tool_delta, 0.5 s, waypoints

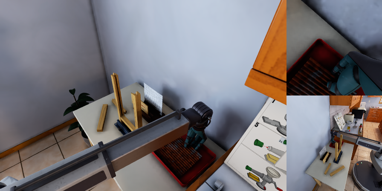R 198 763 509, -48 80 -36, 66 60 46, 12, tips 14 32 123, 21 60 122, 4 58 123, -12 61 119, -28 58 108. Base. Camera 798, -2 64 76, 100 4 0

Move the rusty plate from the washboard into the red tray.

R500506506500499499506t501497499i500502500m500503499r500503500l500504500 B500500500
